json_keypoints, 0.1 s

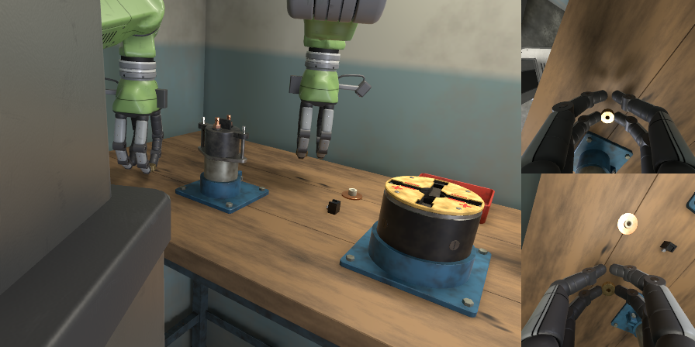R 554 -222 70, -1 1 -100, -100 -3 1, 3, tips 18 -10 144, 18 10 144, -18 16 146, -18 -17 146. L 487 86 36, -1 0 -100, 100 0 -1, 5, tips 18 12 145, 18 -9 145, -18 -17 147, -18 16 147. Camera -175 -173 274, 94 6 -34, 9 -99 7
{"right": {"points": [555.1, -222.4, 190.4, 565.4, -221.4, 70.3, 541.9, -222.0, 70.5], "thumb": [18.4, -9.7, 144.4], "index": [18.4, 9.8, 144.1], "middle": [-18.4, 16.5, 146.3], "ring": [-18.4, -16.6, 146.2]}, "left": {"points": [487.6, 85.1, 156.4, 499.3, 85.5, 36.3, 474.1, 85.6, 36.5], "thumb": [18.4, 12.4, 145.2], "index": [18.4, -8.8, 144.8], "middle": [-18.4, -17.0, 146.6], "ring": [-18.4, 16.4, 146.7]}}

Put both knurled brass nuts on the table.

{"right": {"points": [553.4, -220.8, 154.4, 563.2, -220.0, 34.4, 543.2, -220.0, 34.5], "thumb": [18.4, 0.6, 139.9], "index": [18.4, -4.9, 137.7], "middle": [-18.4, -4.2, 137.3], "ring": [-18.4, 4.3, 137.2]}, "left": {"points": [486.4, 84.6, 139.1, 496.2, 85.0, 19.1, 476.2, 85.0, 19.1], "thumb": [18.4, 1.0, 140.0], "index": [18.4, 6.6, 136.6], "middle": [-18.4, 6.0, 136.5], "ring": [-18.4, -6.5, 136.7]}}
